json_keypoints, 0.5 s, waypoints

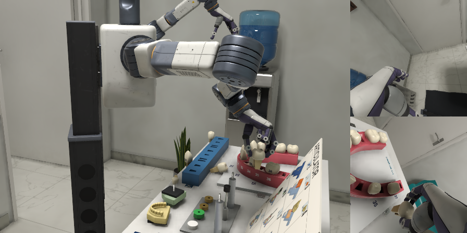R 419 -304 134, -7 -33 -94, 98 -18 -1, 35, tips 15 20 124, 24 70 126, 6 71 125, -10 42 57, -22 41 51. L 525 361 454, 0 0 -100, -100 0 0, 96, tips 15 12 123, 21 -106 124, 4 -106 125, -13 -107 122, -28 -104 102. Base. Camera -59 -1246 534, 21 94 -27, 98 -21 2
{"right": {"points": [427.1, -264.2, 247.3, 391.8, -299.3, 134.7, 446.0, -309.2, 134.2], "thumb": [15.1, 20.4, 124.2], "index": [24.2, 70.2, 125.7], "middle": [6.0, 70.7, 125.5], "ring": [-10.1, 41.6, 56.6], "little": [-21.7, 41.2, 50.9]}, "left": {"points": [525.3, 361.3, 574.2, 467.2, 361.2, 454.3, 583.2, 361.3, 454.2], "thumb": [15.1, 12.0, 123.1], "index": [21.1, -105.6, 124.2], "middle": [4.0, -106.2, 125.3], "ring": [-12.6, -106.9, 121.5], "little": [-28.1, -104.4, 102.2]}, "base": [0.0, 0.0, 0.000]}

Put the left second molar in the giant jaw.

{"right": {"points": [467.0, -273.4, 257.5, 469.6, -319.2, 144.9, 504.2, -298.3, 144.4], "thumb": [15.9, 29.6, 122.7], "index": [23.5, 64.4, 124.6], "middle": [5.9, 66.8, 124.5], "ring": [-10.6, 42.0, 56.2], "little": [-21.1, 40.7, 51.1]}, "left": {"points": [525.4, 361.1, 574.6, 467.3, 361.2, 454.6, 583.3, 361.2, 454.5]}}
